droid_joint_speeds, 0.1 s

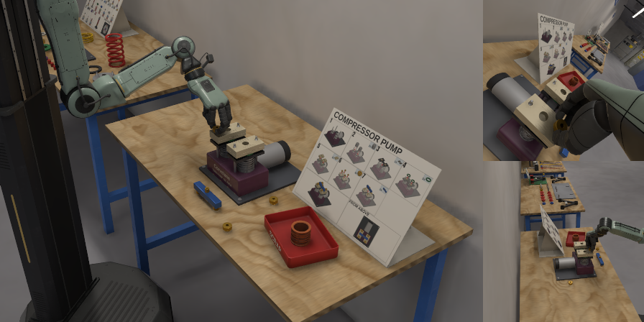R joints -47 -3 114 -36 -98 67, 434 214 191, 1 1 -100, 87 -49 0, 18, tips 21 37 148, 31 74 149, 8 75 149, -14 51 67. Torso joints 829. Base. Camera 1029 -1315 1103, -27 80 -54, 95 31 -1

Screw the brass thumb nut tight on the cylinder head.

[-0.07, 0.19, -0.21, -0.14, -0.41, 0.57, 0.97, 0.000, -0.060, 0.018, 0.011, 0.037, 0.014, 0.002, 0.028, 0.014, 0.000, 0.000, 0.000, 0.000, 0.000, 0.000, 0.00]
